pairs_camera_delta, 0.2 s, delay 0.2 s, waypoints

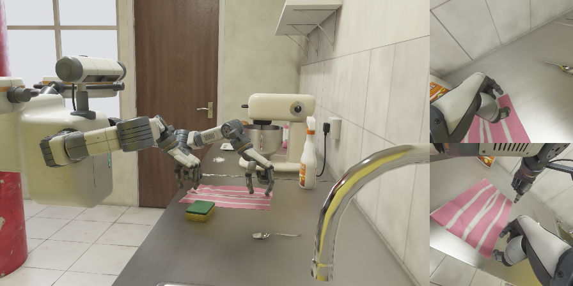R -88 141 1161, -3 98 22, 99 6 -14, 19, tips 15 23 124, 15 71 125, 6 43 74, -10 40 66, -21 39 60. L 143 153 1120, -8 99 -8, -98 -7 16, 20, tips 15 -23 124, 15 -71 125, 6 -44 74, -10 -40 66, -22 -39 60. Camera 1333, 2 -98 -19

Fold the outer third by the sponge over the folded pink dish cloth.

R: position x=+0 y=+1 z=-3 rotation rx=-1.2 ry=-0.4 rz=+0.0 grip=+1 thumb thumb_x=+0 thumb_y=-1 thumb_z=+0 index index_x=+0 index_y=+0 index_z=+0 middle middle_x=+0 middle_y=+0 middle_z=-1 ring ring_x=+0 ring_y=+0 ring_z=+0 little little_x=+0 little_y=+0 little_z=+0 | L: position x=-1 y=+0 z=-6 rotation rx=+0.2 ry=+0.2 rz=-0.1 grip=-1 thumb thumb_x=-1 thumb_y=+0 thumb_z=+0 index index_x=+0 index_y=+0 index_z=+0 middle middle_x=+1 middle_y=+0 middle_z=+0 ring ring_x=+0 ring_y=+0 ring_z=-1 little little_x=+1 little_y=+0 little_z=+0
